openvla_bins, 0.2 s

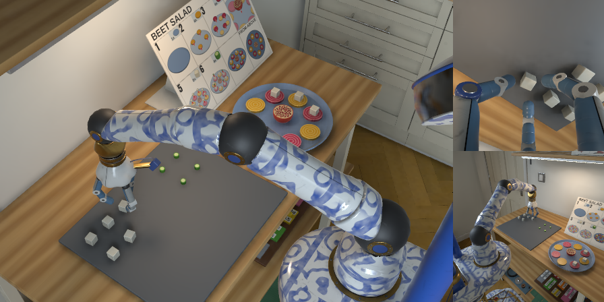R -254 116 1332, 0 67 74, -39 68 -62, 43, tips 0 -30 146, 25 15 147, -26 15 146. Base. Camera 1127, 0 -66 -75

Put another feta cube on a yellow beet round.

128 136 137 128 126 125 42 128 136 128 121 124 128 135 124 128 128 128 128
